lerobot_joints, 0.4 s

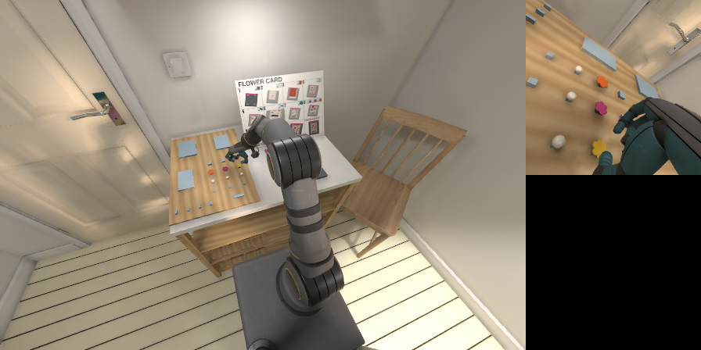R joints -6 29 -11 90 49 54 -91, 545 75 35, 0 0 -100, 50 87 0, 17, tips 14 19 90, 14 60 92, 6 37 62. Torso joints 430. Base. Head -18 50. Camera 13 135 578, 61 -20 -77, -31 -95 0
{"j1.pos": -5.8, "j2.pos": 29.3, "j3.pos": -11.4, "j4.pos": 90.1, "j5.pos": 49.5, "j6.pos": 54.0, "j7.pos": -91.1, "grip.pos": 21, "thumb_x.pos": 13.6, "thumb_y.pos": 19.2, "thumb_z.pos": 90.3, "index_x.pos": 13.9, "index_y.pos": 60.1, "index_z.pos": 91.6, "middle_x.pos": 5.6, "middle_y.pos": 36.7, "middle_z.pos": 62.4, "t1.pos": 430.2, "forward.pos": 0.0, "left.pos": 0.0, "turn_left.pos": 0.0, "pan.pos": -17.9, "tilt.pos": 50.0}

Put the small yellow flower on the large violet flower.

{"j1.pos": -5.0, "j2.pos": 31.0, "j3.pos": -10.4, "j4.pos": 91.2, "j5.pos": 50.9, "j6.pos": 52.0, "j7.pos": -93.7, "grip.pos": 21, "thumb_x.pos": 13.7, "thumb_y.pos": 18.6, "thumb_z.pos": 91.0, "index_x.pos": 13.3, "index_y.pos": 59.6, "index_z.pos": 91.8, "middle_x.pos": 5.6, "middle_y.pos": 36.7, "middle_z.pos": 62.5, "t1.pos": 430.2, "forward.pos": 0.0, "left.pos": 0.0, "turn_left.pos": 0.0, "pan.pos": -17.8, "tilt.pos": 50.0}
